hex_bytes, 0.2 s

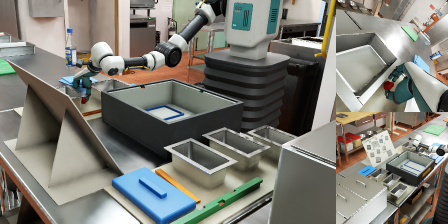R -339 455 1359, 0 100 0, -83 0 56, 30, tips 15 25 124, 23 70 126, 6 69 125, -10 40 66, -22 39 60. Base. Camera 1395, 2 35 94, 100 -4 0

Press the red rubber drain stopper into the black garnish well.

8007FE80F800800800B0C800800800800800800800800800800800800800800800800800800
